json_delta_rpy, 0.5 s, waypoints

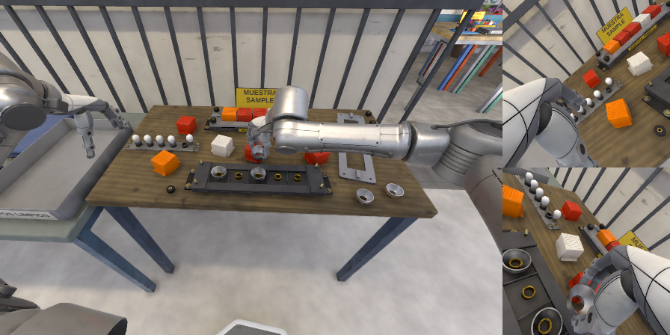R 633 85 964, 0 -1 -100, 79 61 0, 45, tips 13 19 134, 26 80 135, 7 80 136, -11 46 61. L 487 468 1068, 0 0 -100, -100 0 0, 104, tips 9 10 133, 25 -112 135, 7 -113 135, -11 -113 131. Base. Head 11 46. Camera 134 17 1408, 68 13 -72, 18 -98 0

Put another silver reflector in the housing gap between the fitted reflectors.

{"right": {"position": {"x": -49.2, "y": 59.4, "z": -37.8}, "rotation": {"roll": 0.4, "pitch": 0.2, "yaw": 0.5}, "grip": 0.29, "thumb": {"thumb_x": 0.7, "thumb_y": 11.3, "thumb_z": -1.9}, "index": {"index_x": -0.7, "index_y": -6.5, "index_z": -1.0}, "middle": {"middle_x": -0.2, "middle_y": -5.6, "middle_z": -1.2}, "ring": {"ring_x": 0.0, "ring_y": 0.4, "ring_z": -0.4}}, "left": {"position": {"x": -0.3, "y": 0.3, "z": 0.0}, "rotation": {"roll": 0.0, "pitch": -0.1, "yaw": 0.0}}, "base": {"forward": 0.1, "left": -0.1, "turn_left": 0.0}}
